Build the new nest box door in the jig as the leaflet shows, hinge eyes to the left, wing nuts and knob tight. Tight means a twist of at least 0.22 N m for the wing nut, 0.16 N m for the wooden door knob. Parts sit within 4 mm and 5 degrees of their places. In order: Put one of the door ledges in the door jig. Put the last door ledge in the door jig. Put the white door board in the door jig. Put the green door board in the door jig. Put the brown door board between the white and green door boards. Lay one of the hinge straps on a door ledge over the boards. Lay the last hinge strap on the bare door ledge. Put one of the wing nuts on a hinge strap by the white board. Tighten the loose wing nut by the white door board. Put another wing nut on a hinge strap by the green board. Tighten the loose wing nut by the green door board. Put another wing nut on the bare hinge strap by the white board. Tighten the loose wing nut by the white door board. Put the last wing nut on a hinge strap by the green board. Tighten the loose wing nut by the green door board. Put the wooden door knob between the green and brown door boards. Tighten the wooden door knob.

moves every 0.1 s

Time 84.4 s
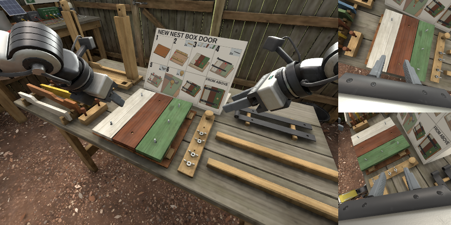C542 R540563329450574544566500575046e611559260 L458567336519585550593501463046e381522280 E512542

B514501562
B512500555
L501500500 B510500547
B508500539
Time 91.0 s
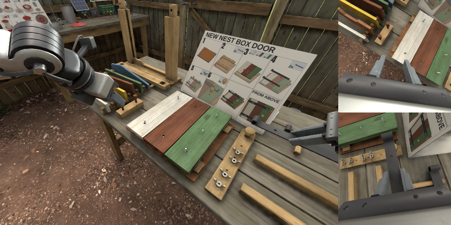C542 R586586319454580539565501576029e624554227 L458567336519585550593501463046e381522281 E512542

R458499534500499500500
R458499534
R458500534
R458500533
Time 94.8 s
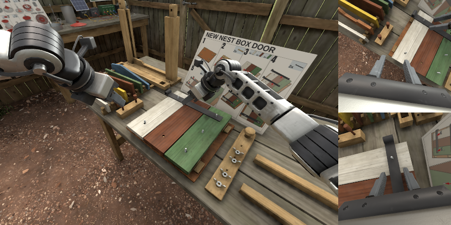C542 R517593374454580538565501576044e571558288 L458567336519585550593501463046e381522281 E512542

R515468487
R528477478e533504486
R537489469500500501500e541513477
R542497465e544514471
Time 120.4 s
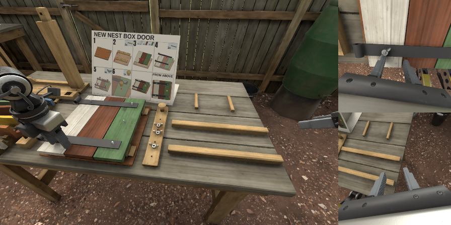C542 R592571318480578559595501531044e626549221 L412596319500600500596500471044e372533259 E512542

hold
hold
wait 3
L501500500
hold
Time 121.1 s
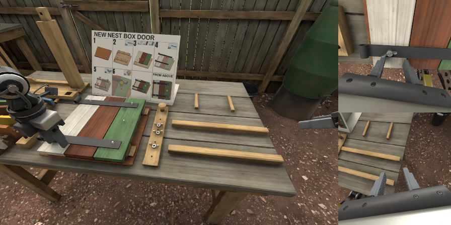C542 R592571318480579559595500531044e626549221 L411596319500600500596500471045e372533259 E512542

hold
hold
L500500507
L500500515
L504500522
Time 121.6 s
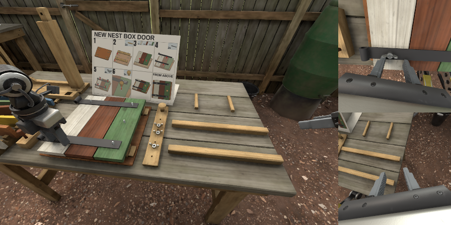C542 R592571318480578559595500531044e626549221 L411596322500600500596500471044e373533261 E512542

L509500524
L512500519
L514500508
L516500499
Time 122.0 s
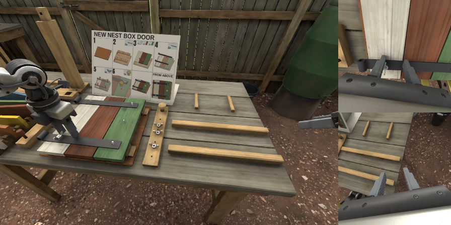C542 R592571318480579559595500531044e626549221 L415596329500600500596500471045e375531270 E512542

L518500493
L513500487
L505499483
L496500479
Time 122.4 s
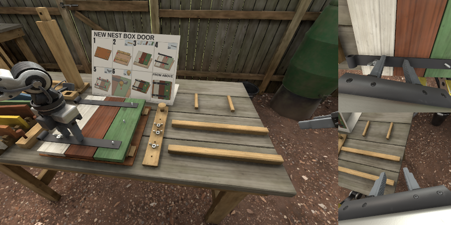C542 R592571318480579559595500531044e626549221 L420596324500600500596500471045e375531269 E512542

L491500477
L488500482
L486500492
L483500502
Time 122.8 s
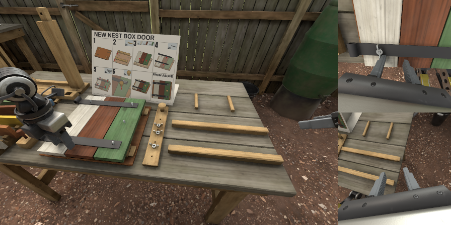C542 R592571318480578559595501531044e626549221 L416596318500600500596500471044e372533260 E512542

L482500508
L487500514
L495500518
L504500522
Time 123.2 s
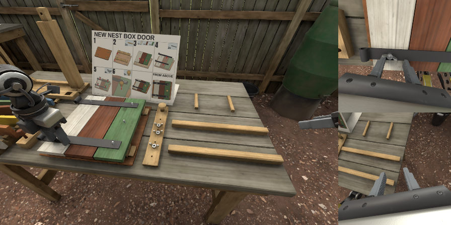C542 R592571318480578559595500531044e626549221 L411596322500600499596500471044e373533262 E512542

L510500524
L514500517
Re500500501 L515500506e505494513
L517500497
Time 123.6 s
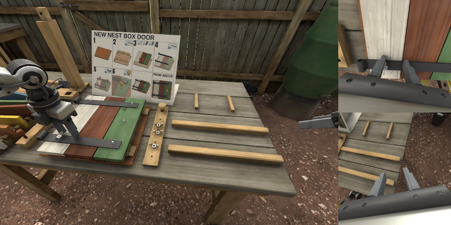C542 R592571318480579559595500531044e626549221 L415596329500600500596500471045e376531270 E512542

L517499492
L511500485
L503500482
L495500479
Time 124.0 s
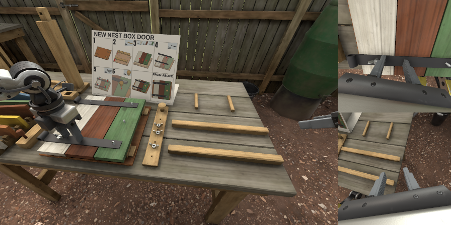C542 R592571318480579559595501531044e626549221 L420596324500600500596500471045e375531268 E512542

L491500478
L487500484
L484500495
L483501504
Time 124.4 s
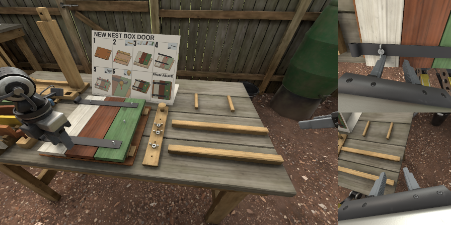C542 R592571318480578559595501531044e626549221 L415596318500600500596500471044e372533260 E512542

L484501508
L489501515
L496500520
L496499516
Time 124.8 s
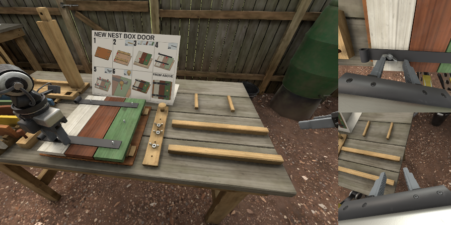C542 R592571318480578559595500531044e626549221 L411596323500600499596500471044e373533262 E512542

L493499510
L495500503
hold
L500500500
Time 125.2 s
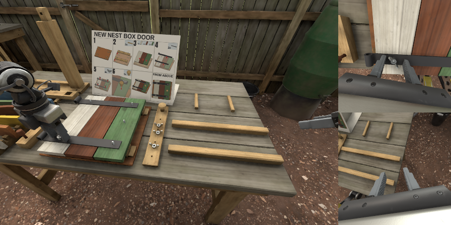C542 R592571318480579559595500531044e626549221 L409596325500600500596500471044e373532263 E512542

L500500500500500500460
L500500500500500500460
L500500500500500500470
hold
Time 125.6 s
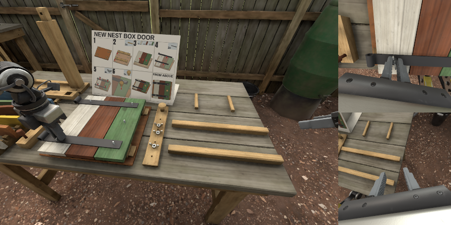C542 R592571318480579559595500531044e626549221 L409596325500600500596500471012e373532263 E512542

hold
hold
L501500500500520500500
L501500500500539500500
L501500500500547500500
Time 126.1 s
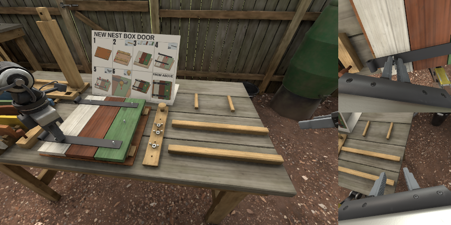C542 R592571318480579559595500531044e626549221 L409596325500600500579500439012e373532263 E512542

L500500500500548500500
L500500500500548500500
L500500500500547500500
L500500501500547500500
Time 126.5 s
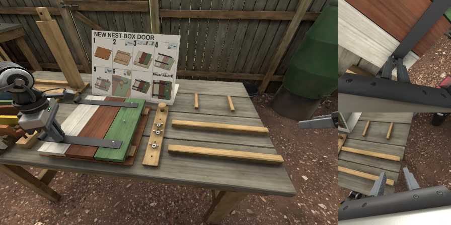C542 R592571318480578559595500531044e626549221 L409596325500600500520500402012e373532263 E512542

L500500501501547500500
L500500501501544500500
L500500501500540500500
L500500501500539500500
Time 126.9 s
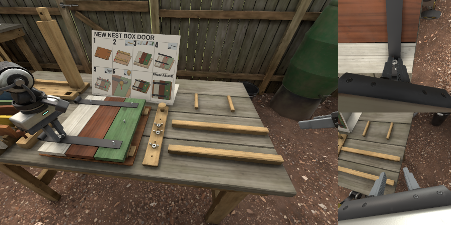C542 R592571318480578559595500531044e626549221 L409596325500600500459500409013e373532263 E512542

L500500501501539500500
L500500501501539500500
L500500501500539500500
L501500501500539500500
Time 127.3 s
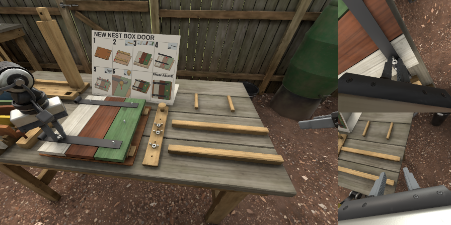C542 R592571318480578559595500531044e626549221 L409596325500600500418500443013e373532263 E512542

L501500501501537500500
L501500501501525500500
hold
hold
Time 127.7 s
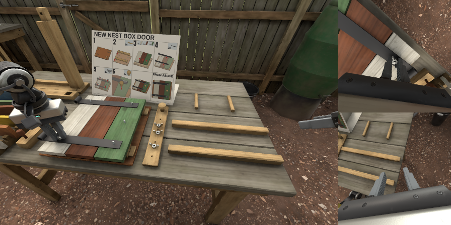C542 R592571318480579559595500531044e626549221 L409596325500600500406500467013e373532263 E512542

hold
L501500501500503500533
hold
hold
hold
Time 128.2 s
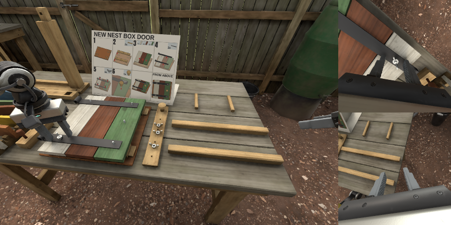C542 R592571318480579559595500531044e626549221 L409596325500600500405500469046e373532264 E512542

L499496499
L500487499
L508482499500502500500
L523482499500505500500
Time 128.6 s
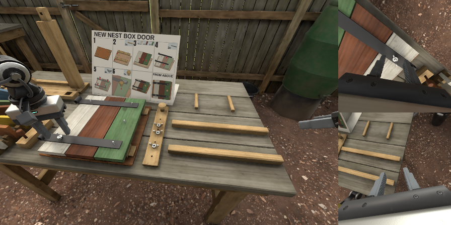C542 R592571318480578559595500531044e626549221 L410592325500600500405500470046e373532263 E512542

L538487498500508500500
L548493497500511500500
L552499497500512500500
L553500497500512499500
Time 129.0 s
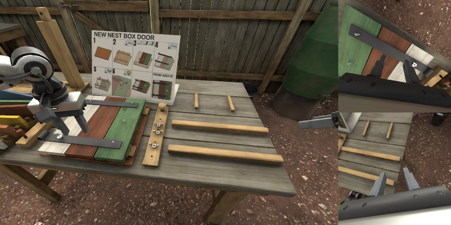C542 R592571318480579559595500531044e626549221 L429588324500600500401500485046e377531274 E512542

L553500497500512499500e522493537
L553500497500512500500
L554500497500512500500
L553500496500512500500
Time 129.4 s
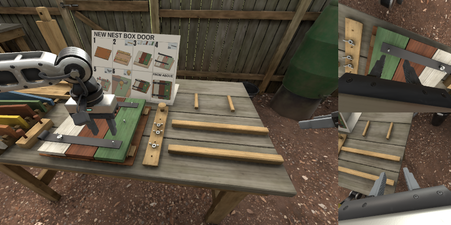C542 R592571318480579559595500531044e626549221 L452588323499600500400499503046e388528291 E512542

L552501497500512499500
L552502497500512499500
L549506497500512499500e539498529
L544512498500511500500
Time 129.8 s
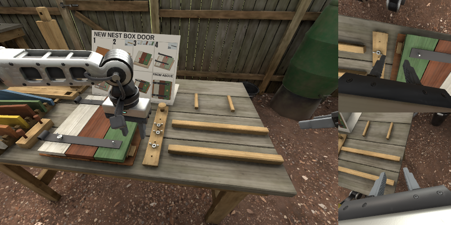C542 R592571318480579559595500531044e626549221 L474589321500600500402500521046e404527305 E512542

L535515499500509500500
L524513499500506499500
L513508499500504499500
L505503500
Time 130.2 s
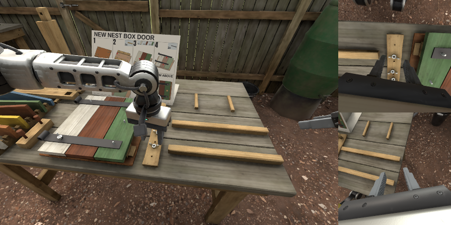C542 R592571318480579559595500531044e626549221 L486594321500600500405500530046e415530311 E512542

L502501500
hold
hold
L499509503500498500500
